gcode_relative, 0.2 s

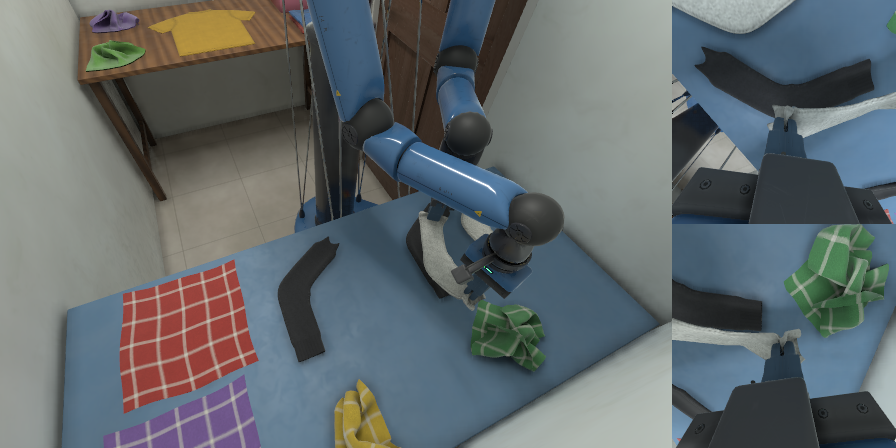R 546 -159 864, 0 0 -100, 100 3 0, 3. L 365 -81 862, 0 0 -100, 64 -77 0, 3. Base. Camera 612 -556 1444, -48 37 -79, 58 81 2

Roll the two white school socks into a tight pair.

T1 G91 G1 X0.0 Y0.0 Z0.0 A0.0 B0.0 C0.0 S0.0
T2 G91 G1 X0.0 Y0.0 Z0.0 A0.0 B0.0 C0.0 S0.0
